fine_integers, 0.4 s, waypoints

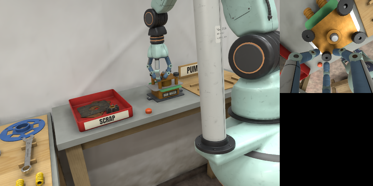R 386 88 108, -1 0 -100, -91 -41 1, 39, tips 0 -28 146, 24 13 147, -23 14 146. Base. Camera -411 515 408, 86 -35 -38, -41 -91 -9
38550,8785,10843,26346,-17048,-92,3857,0,-2752,14647,2384,1319,14658,-2319,1398,14625,0,0,0

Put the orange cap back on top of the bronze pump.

38550,8785,12843,26345,-17049,-91,3844,0,-2775,14626,2461,1306,14639,-2357,1345,14628,-3,-6,0
